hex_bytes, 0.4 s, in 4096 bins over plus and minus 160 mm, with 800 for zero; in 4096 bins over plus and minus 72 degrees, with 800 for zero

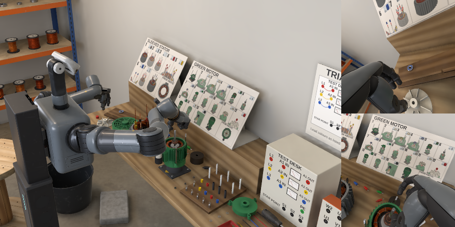R 31 1046 1765, -19 94 27, 83 0 56, 28, tips 17 16 108, 27 76 109, 6 44 75, -13 40 67. L -384 1174 2236, 0 100 -1, -22 -1 -98, 36, tips 17 -20 123, 26 -73 125, 6 -73 125, -13 -40 67. Base. Camera 1292, 0 48 88, 100 0 0

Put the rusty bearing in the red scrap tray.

7F47F8840800800800B498008008008008008008008008008008008008008008008008008009EE800800800800800800800800800800800800800800800
